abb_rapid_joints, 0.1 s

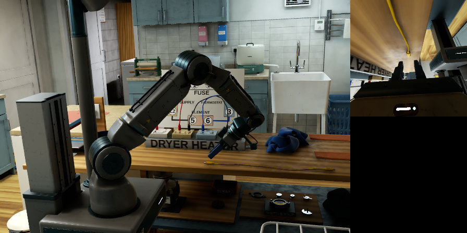R joints -34 44 13 91 24 79 37, 317 392 47, -71 3 -71, -4 -100 0, 29. Torso joints 519. Base. Camera 518 -966 556, -24 94 -25, 97 23 -5
MoveAbsJ [-34.1,43.9,12.9,90.7,23.5,79.4,36.7], vmax, fine, tool0;
g_MoveTo 29.1;
Set_torso [519.2];
Set_base [0.0,0.0,0.0];

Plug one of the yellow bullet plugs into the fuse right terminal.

MoveAbsJ [-34.1,44.2,12.9,91.0,23.5,79.0,36.5], vmax, fine, tool0;
